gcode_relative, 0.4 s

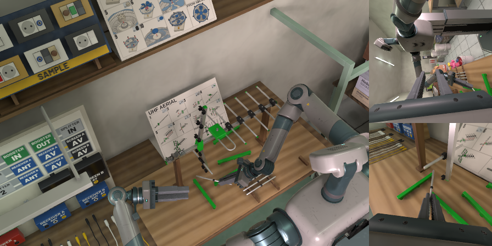R 527 87 64, 49 51 -71, 64 -76 -10, 7. L 422 338 363, -43 -89 -14, 0 15 -99, 34. Base. Camera -243 660 1666, 57 -30 -77, -53 -85 -6

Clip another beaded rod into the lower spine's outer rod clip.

T1 G91 G1 X28.4 Y31.4 Z-2.4 A-8.7 B-2.8 C-13.1 S0.0
